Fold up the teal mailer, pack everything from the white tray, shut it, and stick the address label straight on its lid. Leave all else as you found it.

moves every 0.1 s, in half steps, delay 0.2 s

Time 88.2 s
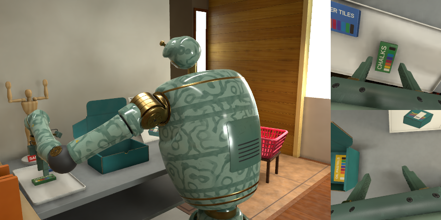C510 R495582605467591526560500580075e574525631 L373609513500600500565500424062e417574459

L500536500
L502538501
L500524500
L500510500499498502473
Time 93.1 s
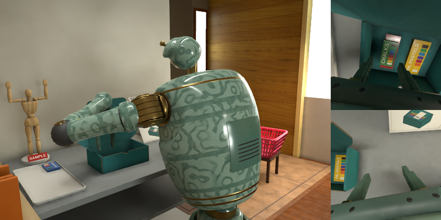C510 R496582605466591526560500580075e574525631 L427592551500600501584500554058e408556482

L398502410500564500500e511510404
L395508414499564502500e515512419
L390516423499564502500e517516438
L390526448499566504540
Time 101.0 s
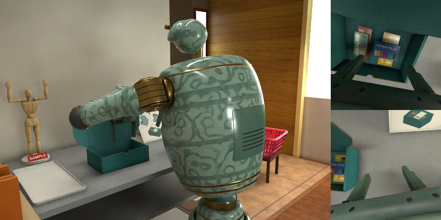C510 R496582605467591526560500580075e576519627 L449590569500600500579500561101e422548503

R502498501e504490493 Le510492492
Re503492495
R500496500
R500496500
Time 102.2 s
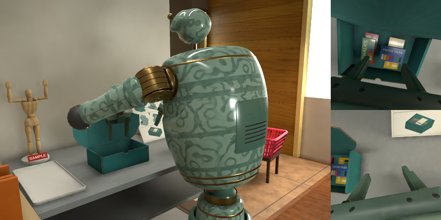C510 R491580606458586529558501582075e577519625 L437588561494599513583497556075e420547483

R467488514515492521500 L398478442532516519500
R468488520512492516500 L396478439533516517500
R467490524507492512500 L396478439533516517500
R468492529504490509500 L395476443533516517500
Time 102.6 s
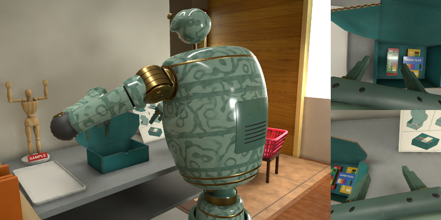C510 R484578609443575535553500585075e577523625 L416583548485592537589496545075e420545453

R469494531504490509500 L397474452535518518500
R470494533506492510500 L402474486533520517500
R471494532506492508500e498498501 L412478526531520515500
R470496533504490507500e496496501 L426486559527520509500
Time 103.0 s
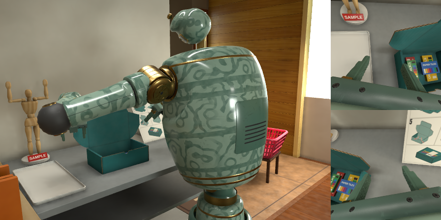C510 R476576615436569533547501588075e577524624 L394578537481578560595499532075e423532434

R471494530504492507500e498500499 L443490572521518506500
R483494518502496507500 L472492550514512502500
L494496521
R502498499
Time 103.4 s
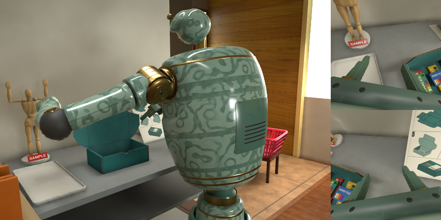C510 R470576622431565532541500591075e576524624 L379576548486565575598500518075e422543445

L504500501
hold
hold
hold
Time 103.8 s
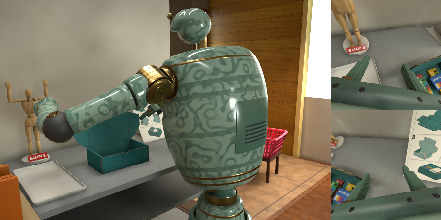C510 R470576622430564531541500591075e577524624 L379576549487564576598500517075e422543445

L504500501
hold
hold
hold
R492498492 L511498505
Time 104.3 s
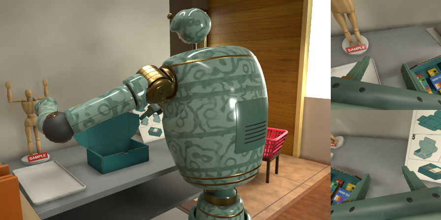C510 R470576622430564531541500591075e577524624 L379576550487564576598500517075e422543445

R486500484500498500500 L520498510
R497500474 L526498497
R510498470 L528500481
R517498461500500500500 L534498474
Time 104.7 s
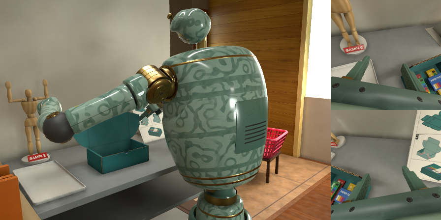C510 R468576620430564531540500591075e575525624 L382576551487564576598500517075e422544445

R511500457 L537498479500502500500
R502500455500492500500 L540500488500508500500
R490500452499482502500 L546500498501518498500
R478502457499466504500e499492502 L545502510504534499500
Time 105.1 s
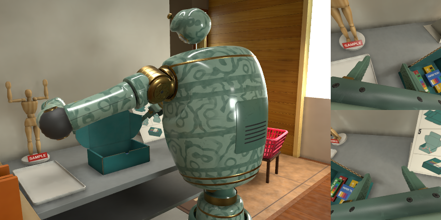C510 R472575611430564530539499592074e576526624 L389575545487564576599501516074e423538437

R471502463500450506500e505484503 L539502519508548500500
R466500472501440511500e505474503 L534502526511560499500
R465500476500436515500e489452503 L532500529511564497500
R469498477498442514500e463428498 L528498528512558495500
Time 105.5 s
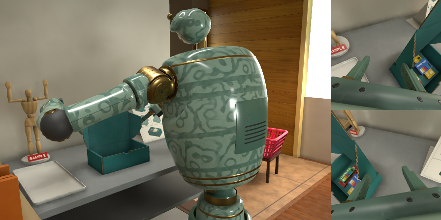C510 R466576604421561505507500600075e576523625 L397576548513561578599500483075e423543441

R470498480497450512500 L524498525512550495500
R469494483497452512500 L527496524510550494500
R467492483497446512500e388422455 L531496525508556494500
R468494479497444510500e411478462 L534498528507556496500
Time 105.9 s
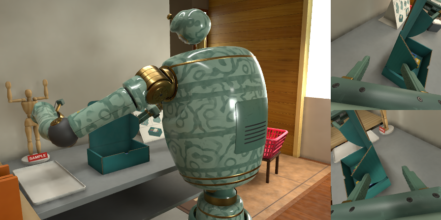C510 R460576600420553472467500594075e562503621 L403576554546553571584500445075e421550458

R474502472498456501500e438514475 L534500528502542499500
R474500472498476499500e462522486 L531498523500524500500
R473500476498490499500 L527498522
R474500483 L521500522
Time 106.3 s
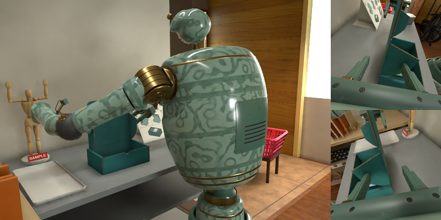C510 R454576595431550447439500579075e547502615 L409575559568550554562500422075e420550475

R475500491e487512494 L513500522
R477498492500502500477e490516497 L515498523500500500477
R474498483e489516495 L523500523
R475498479500502500464e487514494 L528498520500498500464
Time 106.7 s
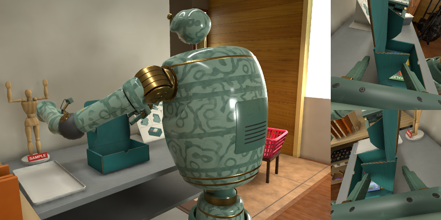C510 R448576593432550446438500578064e544505613 L413576564568550553561500421064e421551478

R482500483e492512498 L520500511
R491500494499502502472 L509500505500500500472
L504498501
R501500498500500500500
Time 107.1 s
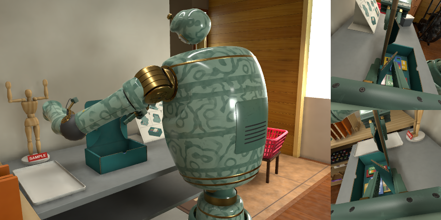C510 R444576590432550447438500579008e542507612 L416576567568550553562500421010e421552479

hold
hold
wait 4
L502498501500498500540
L505498495500498500540
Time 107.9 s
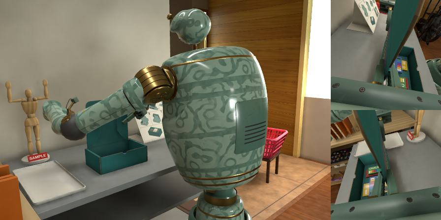C510 R444576590432550446437500578007e542508612 L417576567569550553561500421009e421552479

L507500488500498500540
L509500484500498500540
L509498484500500500540
L509500484500500500523
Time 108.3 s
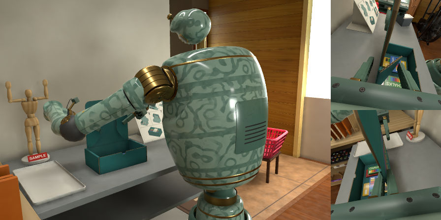C510 R444576590432550446438500578007e542508612 L418576565568550554562500421087e421553476

L501498480
L470498465
L435494449
L419486447497500503500
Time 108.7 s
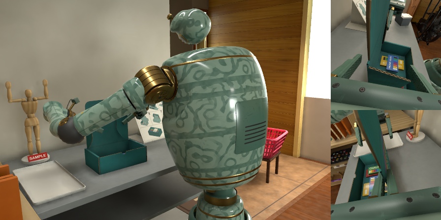C510 R444576590432550446438500578007e542508612 L417576560568550554562500421110e421552471

L424476461494500509500
L438448500485498525500
L456424542477498539460
L465410563473496549460
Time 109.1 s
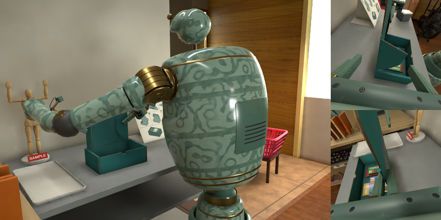C510 R444576590432550446438500578007e542508612 L402572552565555552562500422110e418547472

L474412567472496550460
L507428568470494550483
L545448572470494552500
L573470569472496550500
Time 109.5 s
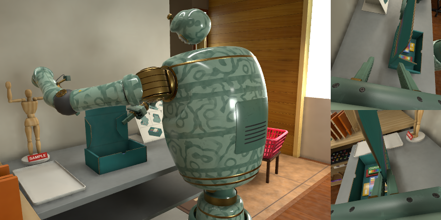C510 R444576590432550446438500578007e542508612 L395554565541582539563506422052e415531486

L586480566473496547500
L591486564474496543500
L588486557477496541500
L570492517488498530500
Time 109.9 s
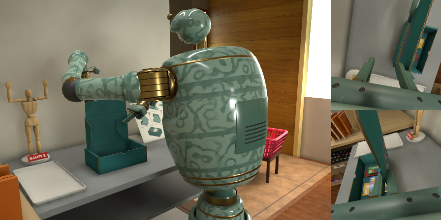C510 R444576590432550446438500578007e542508612 L413548581503598518562512423052e419519504

L547500473502500515500
L530504456511500507500
L527508462512500507500
L527516470514500510500
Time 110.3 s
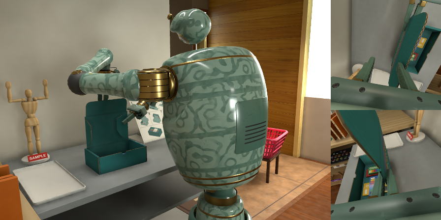C510 R444576589432550446437499578007e542508612 L424547580487598516561521424051e419516504

L524522471516500510500
L521530475518502511500
L518534480518502511500
L512534485516500510500
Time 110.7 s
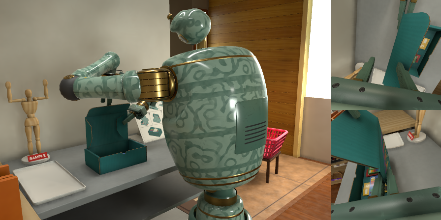C510 R444576589432550446437499578007e542508612 L429550574477593528558536427052e416521495

L509532490512500509500
L505522495507500504500
hold
hold
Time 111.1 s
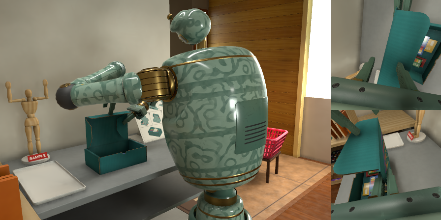C510 R444576589432550446437499578007e542508612 L430556572470588537555548431052e415527490

hold
R504500499498504499540
R510498492498504499540
R513498489499502498540e518504511
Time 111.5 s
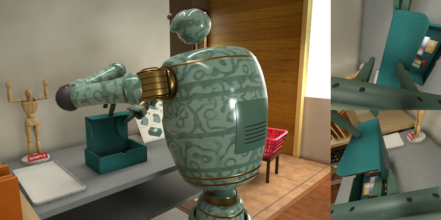C510 R445576589432550446438499578021e542508613 L430556572471588537555547431052e415527490

R511498489498500499540e516504509
R513498489498500499540e512500507
R517498492500500500522 L499502502500500500500
R539496519
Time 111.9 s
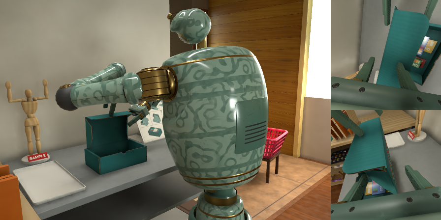C510 R448576587432550446438500578101e546508615 L431556572471588537555547431052e415527490

R563496542501500498500
R572510542505500491500
R569528527513500483500
R555554494522500471500e493456488
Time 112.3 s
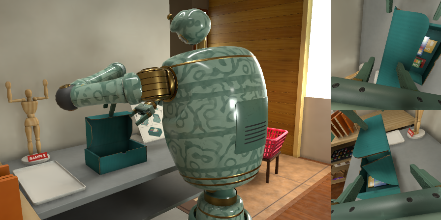C510 R459576593433552448439500579110e555505619 L431556572471588537555547431052e415527490

R540574467530500458500e444446462 L498502499
R521578454533500455500e408450440
R507576452532500457500e402474434
R499552465522500471500e429492450
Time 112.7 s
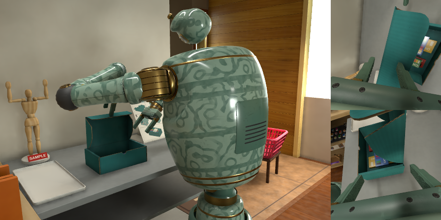C510 R468590589450577461439500579110e546495612 L431556572471588537555547431052e415527490

R498522485510500486500e466498474
hold
hold
R501500498
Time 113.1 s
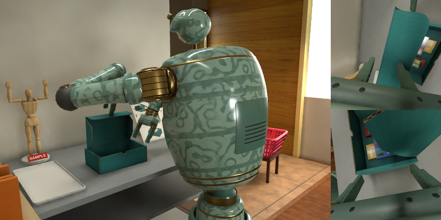C510 R467597584461587469439500579110e537494606 L431556572471588537555547431052e415527490

R499506498
R495512495
R493514494
R495516495
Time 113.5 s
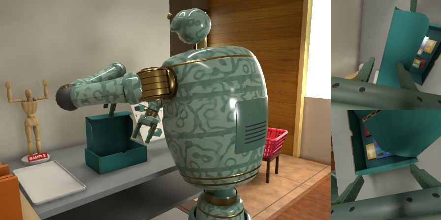C510 R467598584461587469439500579110e536495605 L431556572471588537555547431052e415527490

R495516495
R495514495 L499504498
R497514495500500500500 L509522484
L518542470500502500500
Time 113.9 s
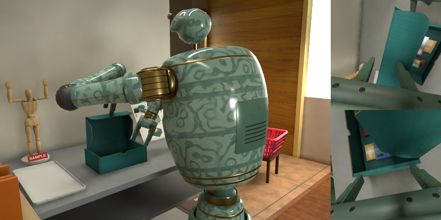C510 R466600583460586469439500579110e535497605 L431556572471588537555547431052e415527489

L524552465e500536471
L522556464
L521556466
L521558468
